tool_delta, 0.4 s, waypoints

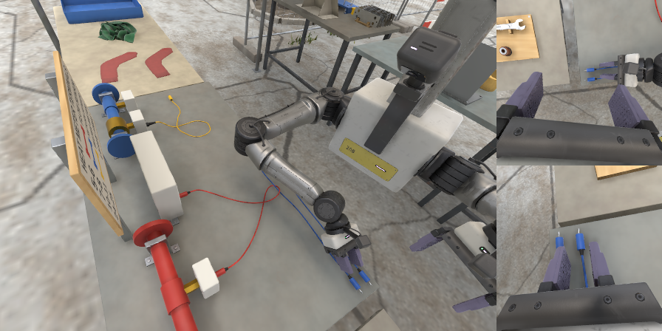R 341 652 220, 40 59 -70, -87 0 -49, 29. L 386 422 130, -38 91 -13, -25 3 97, 94. Base. Camera 710, 6 76 65, 100 -8 0

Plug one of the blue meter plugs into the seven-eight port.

R496500546500500500500 L500500500 B500500500
